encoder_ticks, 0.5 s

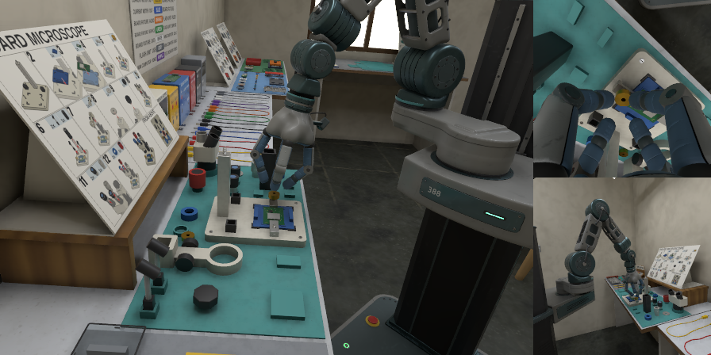R joints 107 -83 17 131 -2 19 -64, 334 -292 863, 21 -6 -98, 75 65 12, 34, tips 0 -26 157, 25 0 157, 0 26 158, -26 0 158. Torso joints 592. Base. Camera 868 204 1215, -64 -63 -43, -72 69 7
3262,1108,2243,3543,2027,2264,1323,34,0,-26,157,25,0,157,0,26,158,-26,0,158,592,0,0,2048

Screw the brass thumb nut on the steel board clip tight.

3237,1123,2279,3478,2035,2361,788,34,0,-26,157,26,0,157,0,26,158,-26,0,158,590,0,0,2048
